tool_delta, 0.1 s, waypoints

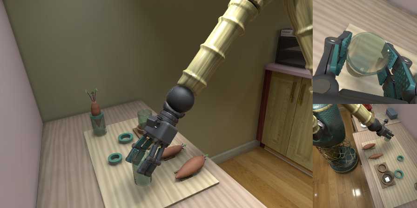R -78 403 496, -58 69 -42, -58 0 81, 54. Camera 532, -3 39 92, 100 7 0

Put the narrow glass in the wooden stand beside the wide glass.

R484528482491500509492
